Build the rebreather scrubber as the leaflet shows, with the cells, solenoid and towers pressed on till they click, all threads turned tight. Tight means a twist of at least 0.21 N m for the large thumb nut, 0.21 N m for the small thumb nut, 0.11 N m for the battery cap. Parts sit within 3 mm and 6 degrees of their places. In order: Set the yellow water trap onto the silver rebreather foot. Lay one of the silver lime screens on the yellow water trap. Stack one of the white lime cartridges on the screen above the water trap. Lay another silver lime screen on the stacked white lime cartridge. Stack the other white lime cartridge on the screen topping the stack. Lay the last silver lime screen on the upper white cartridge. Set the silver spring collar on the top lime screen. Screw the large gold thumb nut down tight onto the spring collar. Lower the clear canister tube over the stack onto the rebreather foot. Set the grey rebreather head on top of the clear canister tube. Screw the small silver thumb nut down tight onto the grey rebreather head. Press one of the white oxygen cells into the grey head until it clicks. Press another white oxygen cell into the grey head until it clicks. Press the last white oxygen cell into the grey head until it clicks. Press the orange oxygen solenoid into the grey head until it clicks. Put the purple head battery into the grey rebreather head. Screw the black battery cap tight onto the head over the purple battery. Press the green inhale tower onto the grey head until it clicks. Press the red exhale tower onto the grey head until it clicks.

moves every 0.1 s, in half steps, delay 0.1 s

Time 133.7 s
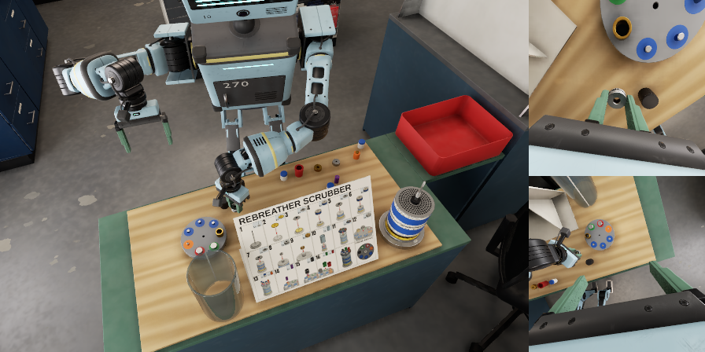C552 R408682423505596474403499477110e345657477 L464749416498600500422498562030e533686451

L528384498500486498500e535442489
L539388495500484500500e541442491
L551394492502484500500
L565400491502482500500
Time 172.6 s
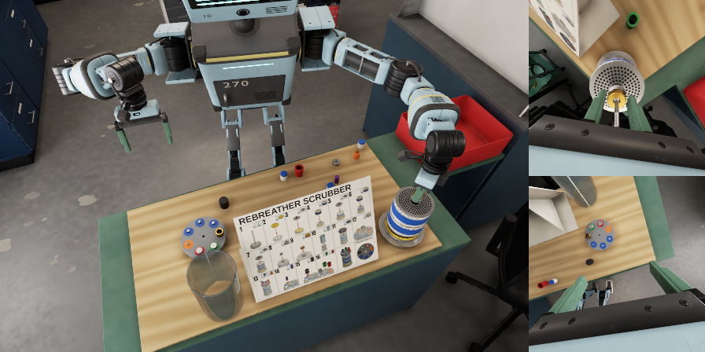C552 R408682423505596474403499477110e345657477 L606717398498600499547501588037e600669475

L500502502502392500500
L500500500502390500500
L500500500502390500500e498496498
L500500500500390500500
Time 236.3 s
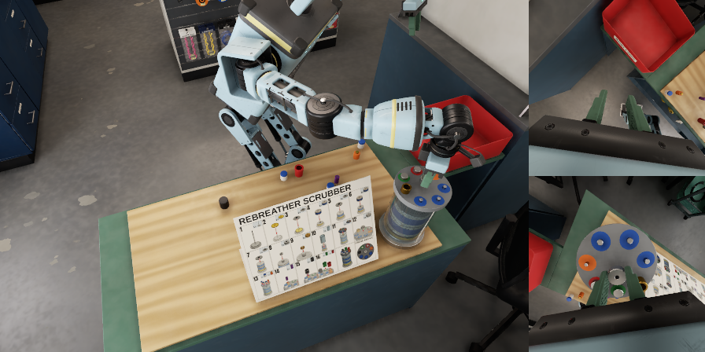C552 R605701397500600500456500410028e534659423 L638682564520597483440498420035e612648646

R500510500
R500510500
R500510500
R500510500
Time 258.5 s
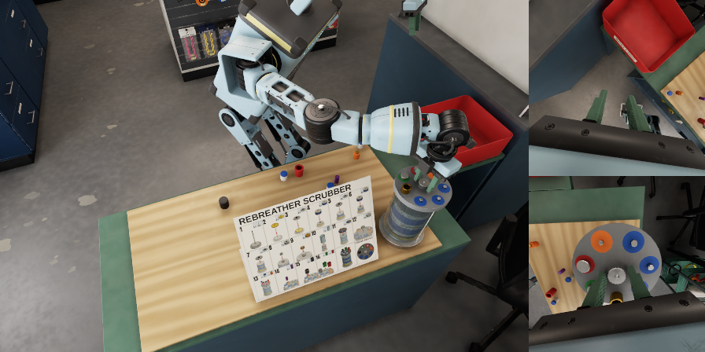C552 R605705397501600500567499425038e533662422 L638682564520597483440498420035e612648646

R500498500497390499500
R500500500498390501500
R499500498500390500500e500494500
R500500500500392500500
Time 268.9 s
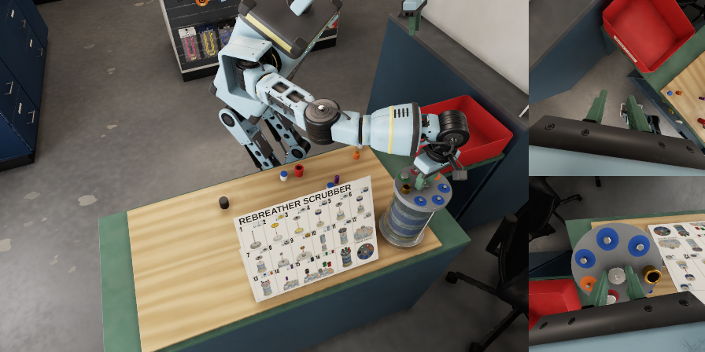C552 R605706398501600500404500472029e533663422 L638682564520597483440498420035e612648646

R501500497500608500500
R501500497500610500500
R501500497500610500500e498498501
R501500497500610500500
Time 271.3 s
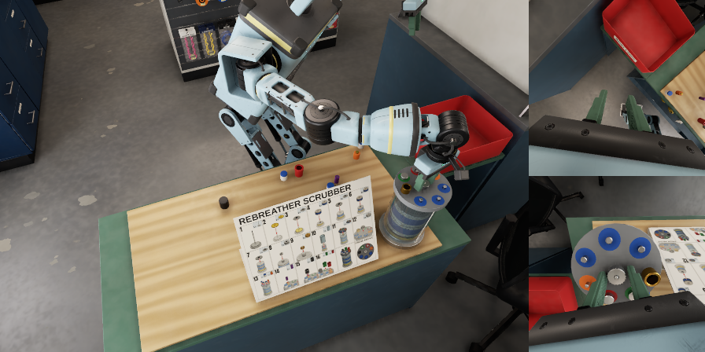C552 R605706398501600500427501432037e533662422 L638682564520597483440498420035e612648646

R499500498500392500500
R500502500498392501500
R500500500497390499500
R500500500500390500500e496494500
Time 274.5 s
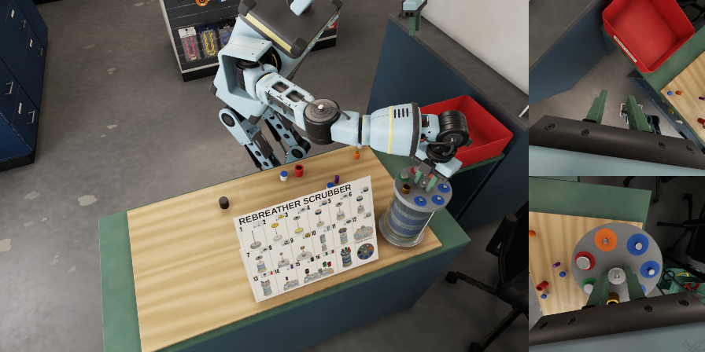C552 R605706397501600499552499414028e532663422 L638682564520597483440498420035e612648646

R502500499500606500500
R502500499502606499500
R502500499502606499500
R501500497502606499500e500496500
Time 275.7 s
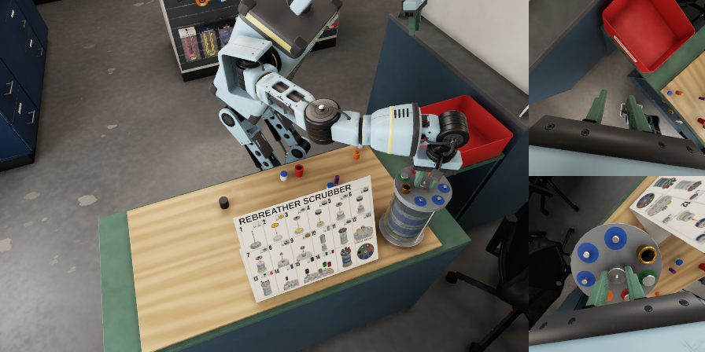C552 R605706398501600500408501538028e533663422 L638682564520597483440498420035e612648646

R499500498500602500500e499498498
R499500498500582500500
R499500498500564500500
R499500498500554500500
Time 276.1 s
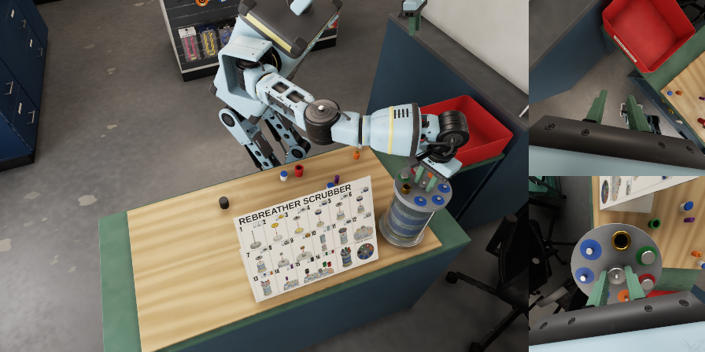C552 R605706398501600500452501588028e533663422 L638682564520597483440498420035e612648646

R499500498500552500500
R499500498500552500500
R499500498500548500500
R499498498500530500500
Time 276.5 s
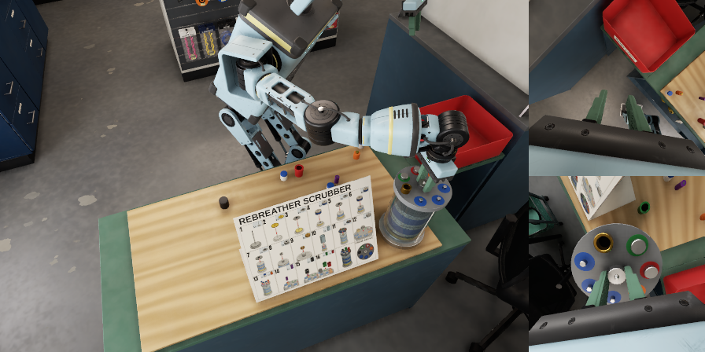C552 R605706397501600499490501599028e533664422 L638682564520597483440498420035e612648646

hold
hold
R499498498500454500510e497492499
R499498498500406500509
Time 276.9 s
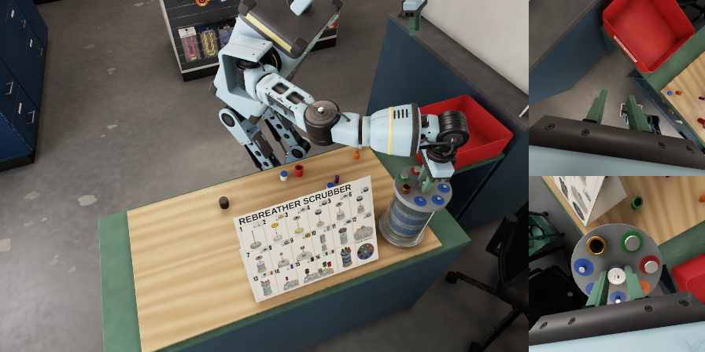C552 R605706397501600499495501600028e533663422 L638682564520597483440498420035e612648646

R500500500500388500500
R501500502500388500500
R501500502500390500500e503494501
R500500500500390500500
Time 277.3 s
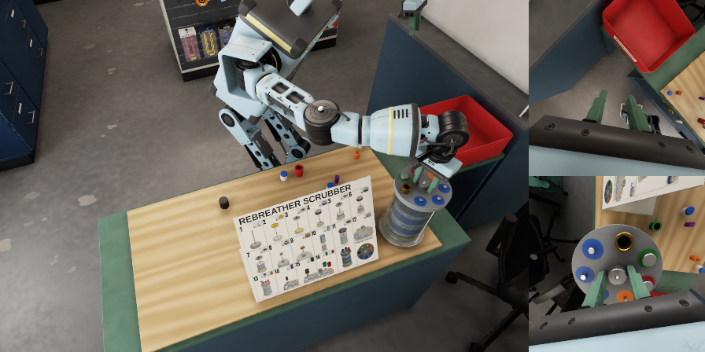C552 R605706397501600500423501564037e533663422 L638682564520597483440498420035e612648646

R500500500499388498500
R500502500500388500500
R500500500498390501500
R500500500498390501500e500494500
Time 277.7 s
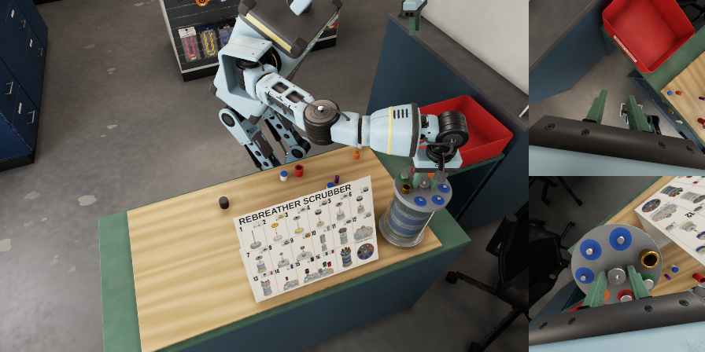C552 R605706397501600500400501496037e533663422 L638682564520597483440498420035e612648646

R500500500500390500500
R500498500500390500500
R500500500500388500500
R500502500500388500500e498498501
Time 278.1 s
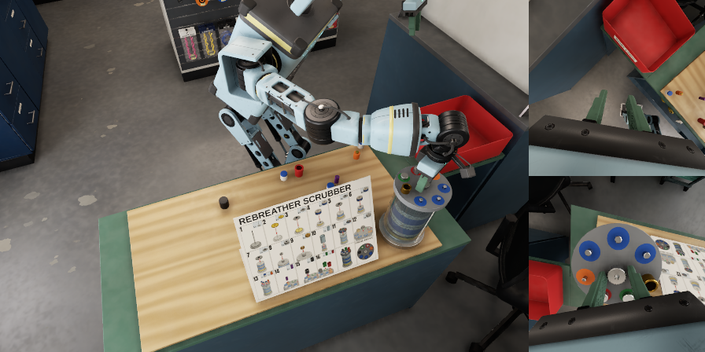C552 R605706397501600500436500423037e533663422 L638682564520597483440498420035e612648646

R500500500499388498500
R500498500497390499500
R499502498498390501500
R500500500500390500500e500494500
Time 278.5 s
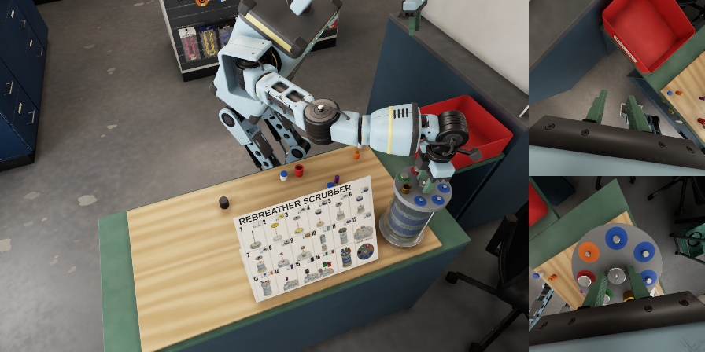C552 R605706397501600499515499401037e532663422 L638682564520597483440498420035e612648646

R500500500500390500500
R500498500498396501500
R500500500498436501500
R500500500500478500500
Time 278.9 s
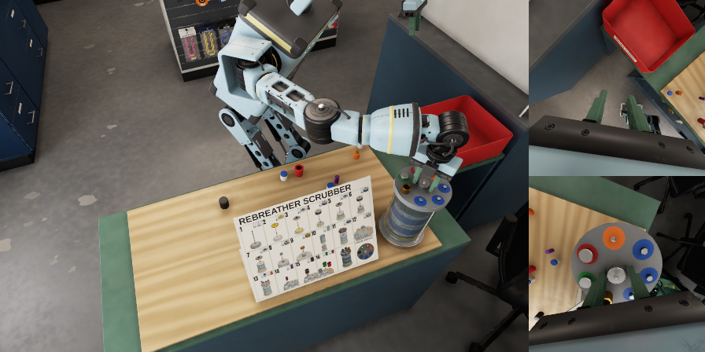C552 R605706397501600499585499448037e533662422 L638682564520597483440498420035e612648646

hold
R500500500500500500500
R500502500500504500486
R500502500500524500500
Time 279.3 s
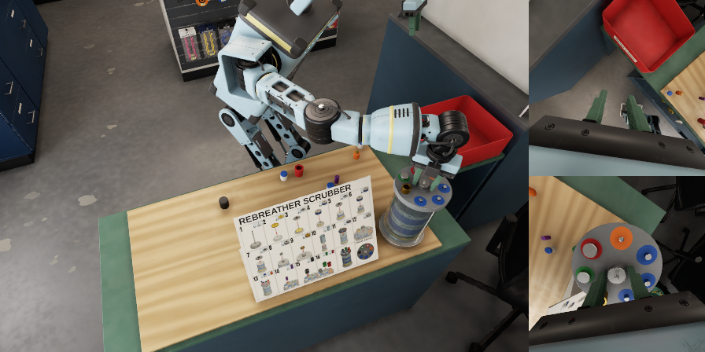C552 R605706397501600500587499451030e533662422 L638682564520597483440498420035e612648646

R500502500500546500500
R500502500500558500500
R502502499500558500500e498494501
R502502499500558500493
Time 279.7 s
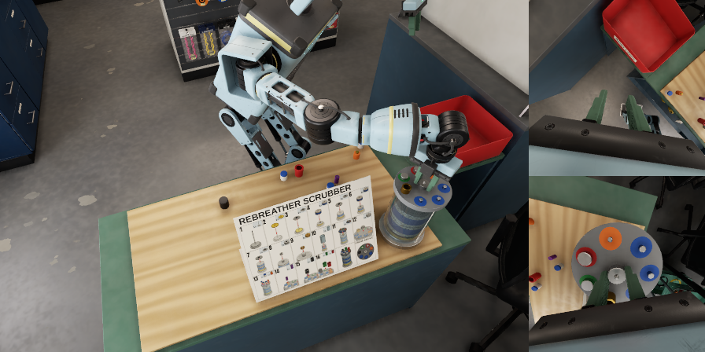C552 R605706397501600500562499421029e533662422 L638682564520597483440498420035e612648646

R502502499500558500500
R502502499500558500504
R502502499500556500500
R500500500500500500500
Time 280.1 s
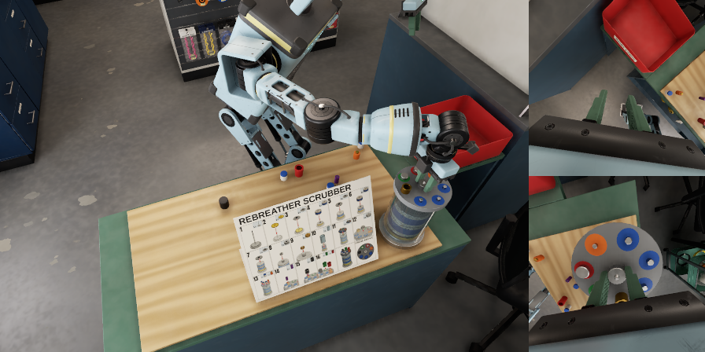C552 R605706398501600499524499403029e533662422 L638682564520597483440498420035e612648646

hold
hold
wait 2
R500500500500504500500
R500500500500522500500
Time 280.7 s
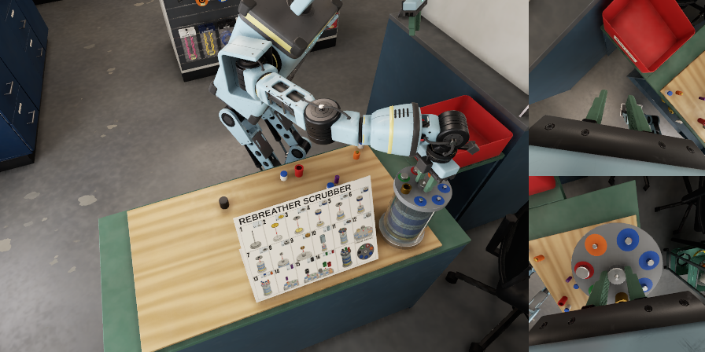C552 R605706397501600500534499406029e533662422 L638682564520597483440498420035e612648646

R500500500500538500500
R500500500500530500500
hold
hold
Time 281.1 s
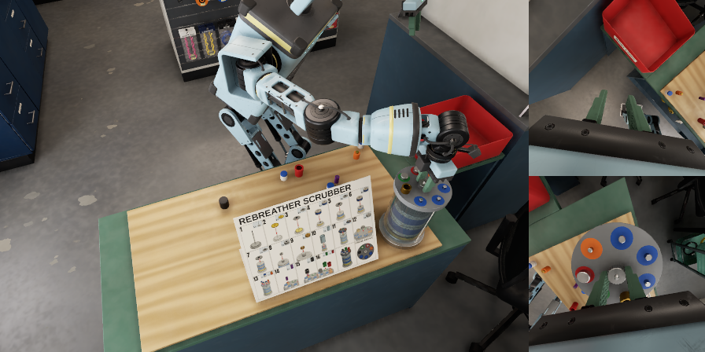C552 R605706397501600499516499401029e533663422 L638682564520597483440498420035e612648646

R500500500500522500500
R500500500500540500500
R502500499500530500500
hold
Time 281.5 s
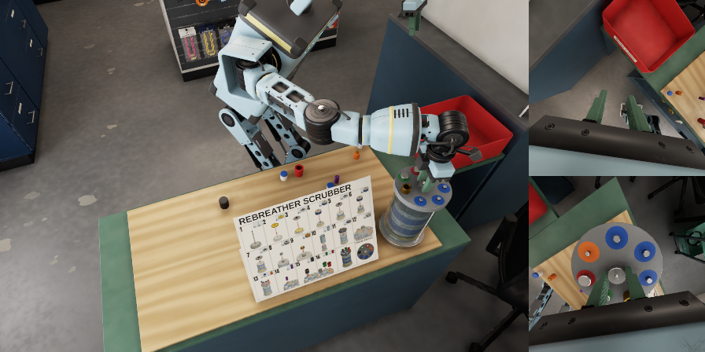C552 R605706397501600499498499400029e533663422 L638682564520597483440498420035e612648646

R500500500500502500500
hold
hold
R500500500500520500500
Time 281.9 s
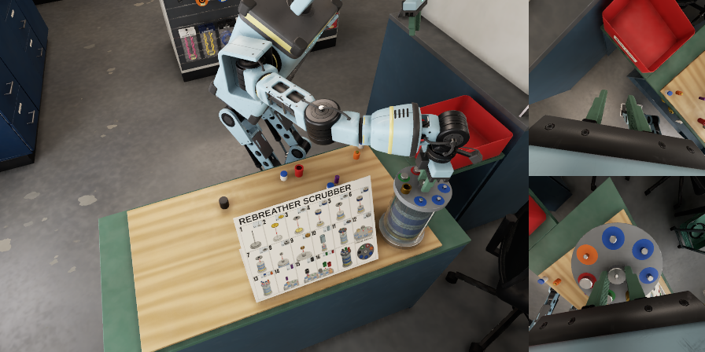C552 R605706397501600500496500400029e533663422 L638682564520597483440498420035e612648646

R500500500500538500500
R500500500500530500500e500496500
R500500500500514500500
hold
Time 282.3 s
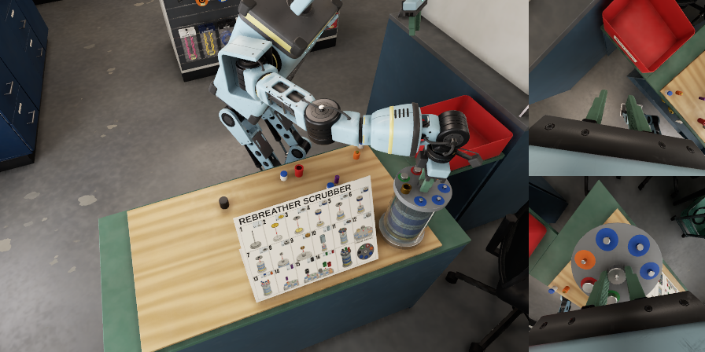C552 R605706397501600499479500402029e533663422 L638682564520597483440498420035e612648646

hold
R500500500500502500517
hold
hold
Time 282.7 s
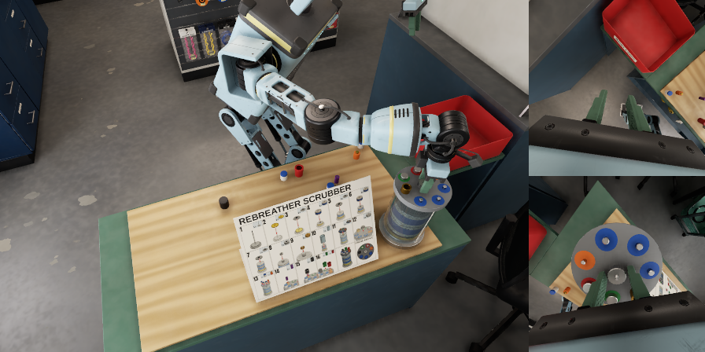C552 R605706397501600499477500403044e533663422 L638682564520597483440498420035e612648646

hold
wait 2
R500468500
R497438502500504500500
R482432517500516496500
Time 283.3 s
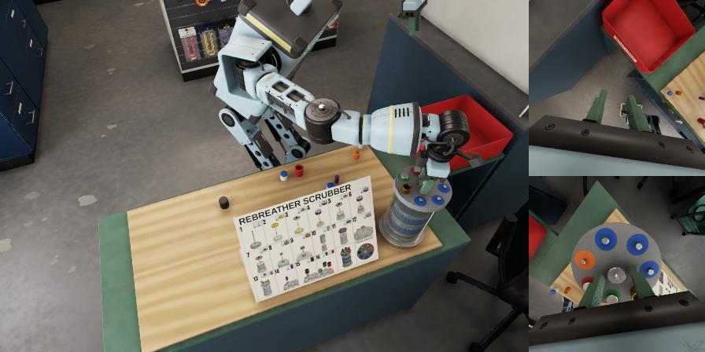C552 R605704397501600499477500403046e533661423 L638682564520597483440498420035e612648646

R465442532498532492500e437484462
R452464537495540491500e424492456
R447494544494542490500
R443520549494544490500
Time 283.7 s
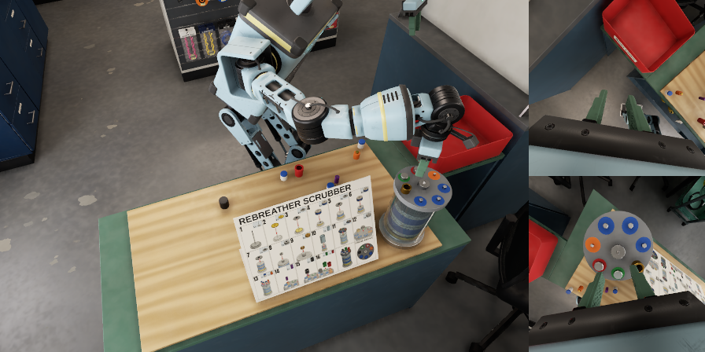C552 R597691404506600496454499411046e518658414 L638682564519597483440498420035e612648646

R439530551494550490500
R432542555491560489500
R427550558489566488500
R426556556487566489500e446518487
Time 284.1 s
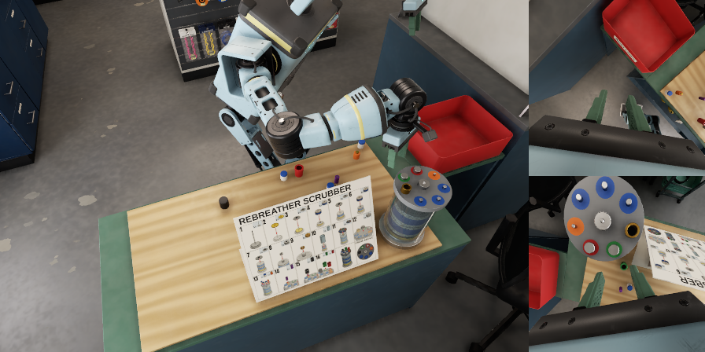C552 R586697414512598487427500432046e506662409 L638682564519597483440498420035e612648646

R426562556486564492500e464514493
R424568557486562496500
R424576557487554498500
R430584554490540499500
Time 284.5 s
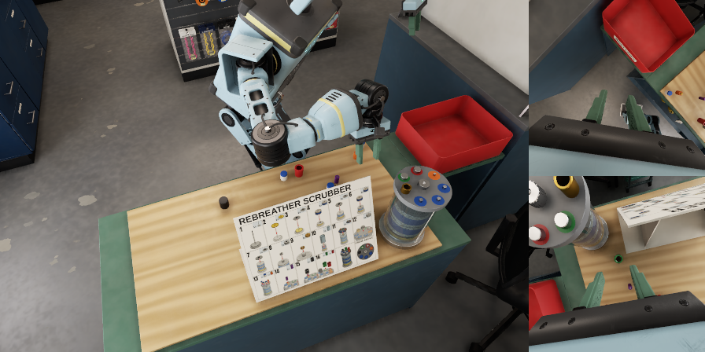C552 R568712428507595470402500479046e497669407 L638682564520597483440498420035e612648646

R438592549495524499500
R447596544
R456604536e490542503
R468610528501500502500e496544505
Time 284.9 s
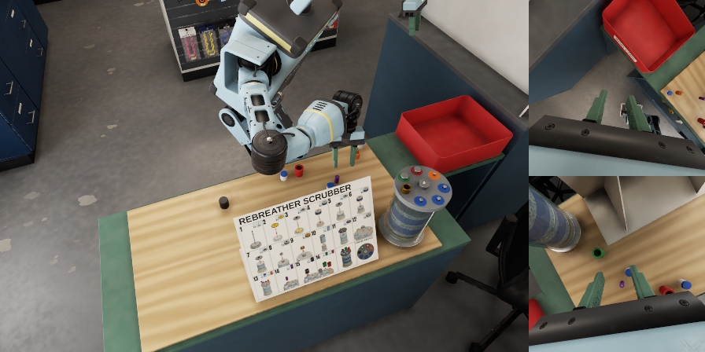C552 R556729437503594465400501493046e495676407 L638682564519597483440498420035e612648646

R479600519e500544507
R490580510e501536506
R498556504
R500532500
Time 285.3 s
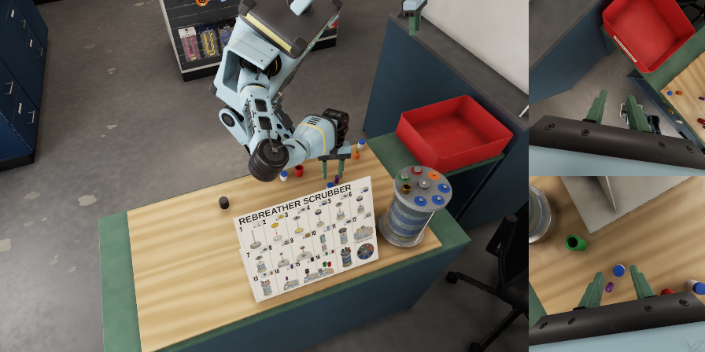C552 R551751442503594466400500493046e495685408 L638682564520597483440498420035e612648646

R500514500
hold
R500502500
hold
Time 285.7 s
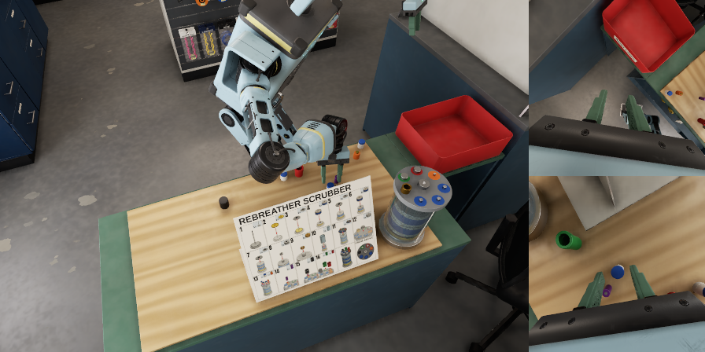C552 R551756442503594466400500493046e495687409 L638682564520597483440498420035e612648646

hold
R500504500
R502524499
R502544499
R502546499
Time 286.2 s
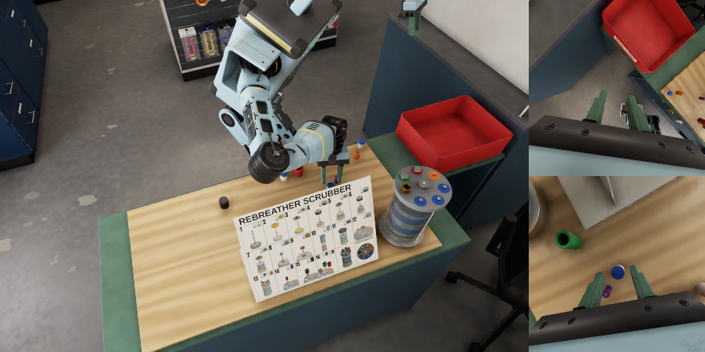C552 R551758442503594466400500493046e495688409 L638682564520597483440498420035e612648646

R502536499
R500522500
R500510500
hold
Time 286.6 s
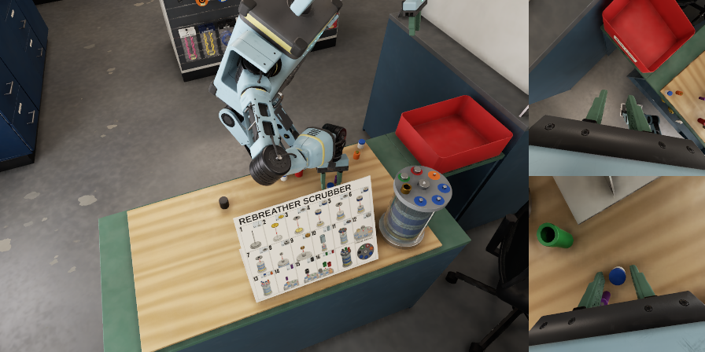C552 R551766441502594466400500493046e495692410 L638682564520597483440498420035e612648646

hold
hold
R500500500500500500472
hold
hold
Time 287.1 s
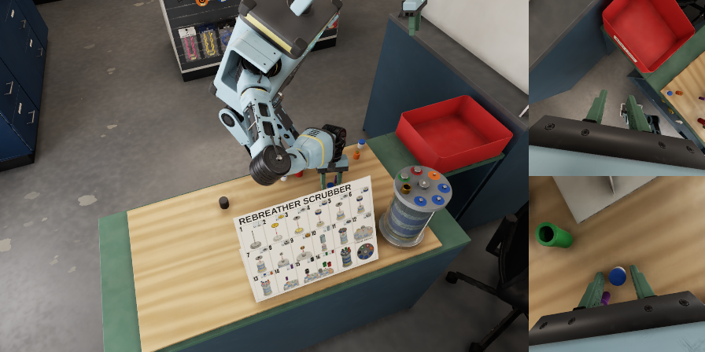C552 R551766441503594466400500493036e496692410 L638682564520597483440498420035e612648646

hold
hold
hold
hold
R500500500500500500490
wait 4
R500470500e499480494
R500434500e497466490
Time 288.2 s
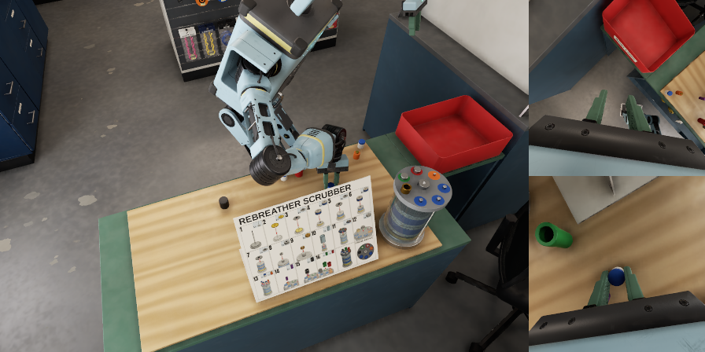C552 R551766441503594466400500493025e496692410 L638682564520597483440498420035e612648646

R502404496e493456488
R507390492500500500500e494450490
R515382487e499446489
R522382478e502446492
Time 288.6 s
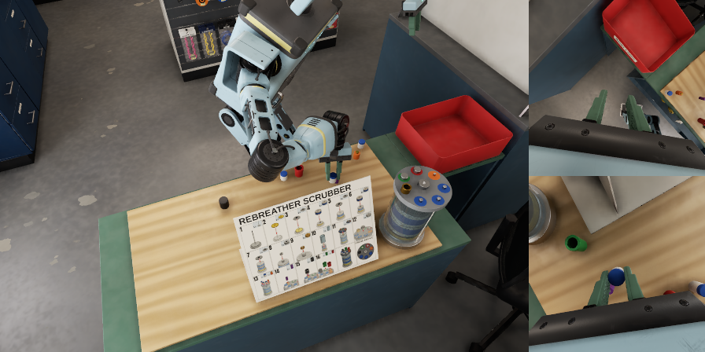C552 R552744440503594466400501493025e494680407 L638682564520597483440498420035e612648646

R529386470501498502500e504450495
R538390462500494500500e502450496
R548400454498480501500
R556406449498468501500
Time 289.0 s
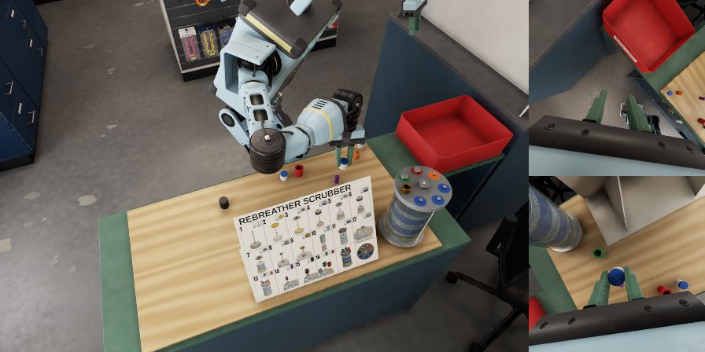C552 R560719433505594466401501489025e495669407 L638682564520597483440498420035e612648646

R564414443500460500500
R570420437499454498500
R572430433499450498500e511470503
R578436430499446498500
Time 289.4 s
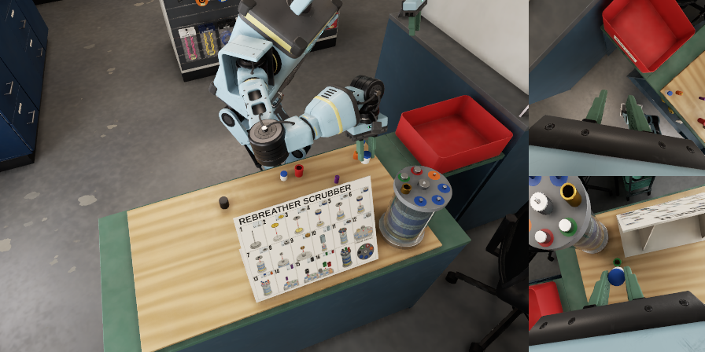C552 R572702422513594468407500463025e496665407 L638682564520597483440498420035e612648646

R581442428500444500500
R584446425499444498500
R584454425499446498500
R582460426497448499500e559478519
